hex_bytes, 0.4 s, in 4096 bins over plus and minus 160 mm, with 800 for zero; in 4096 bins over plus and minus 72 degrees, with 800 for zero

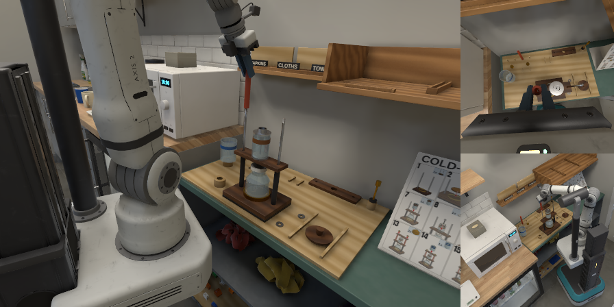R 58 69 801, 38 87 32, 65 0 -76, 16. Base. Camera 520, 1 40 92, 100 -4 0

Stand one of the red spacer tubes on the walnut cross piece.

7DA7FE848800800800FFF800800800
